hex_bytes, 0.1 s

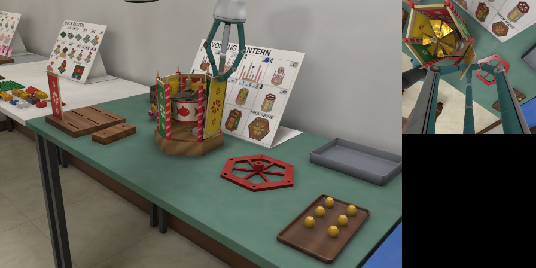R 54 224 990, -11 99 7, 79 13 -60, 0, tips 0 -9 199, 4 3 198, -4 2 198. Base. Camera 448, 0 36 93, 100 -1 0

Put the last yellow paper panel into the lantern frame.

800800800800800800E0A800800800800800800800800800800800800
